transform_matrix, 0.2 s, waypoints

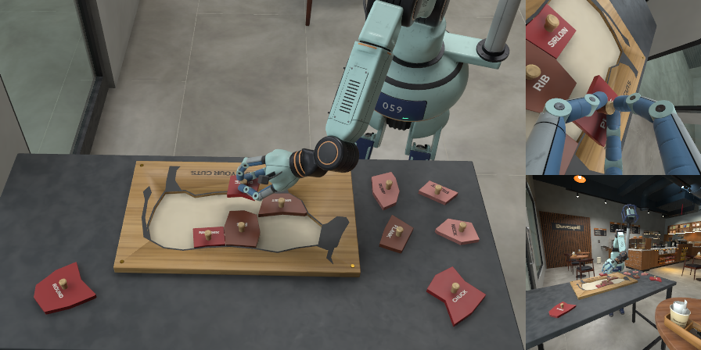R 564 -286 94, 5 -82 -57, -86 -33 40, 11, tips 0 -17 146, 8 4 143, -12 7 147. Base. Camera 1480 77 1194, -64 -22 -74, -33 95 0
matrix: 0.515 -0.856 0.049 0.564 -0.464 -0.327 -0.823 -0.286 0.720 0.402 -0.565 0.094; gripper: 0.011; thumb: 0.000 -0.017 0.146; index: 0.008 0.004 0.143; middle: -0.012 0.007 0.147
base: 0.000 0.000 0.000

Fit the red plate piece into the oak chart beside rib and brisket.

matrix: 0.488 -0.873 0.007 0.564 -0.484 -0.278 -0.830 -0.287 0.726 0.402 -0.558 0.057; gripper: 0.000; thumb: 0.000 -0.011 0.144; index: 0.008 0.005 0.143; middle: -0.007 0.000 0.142
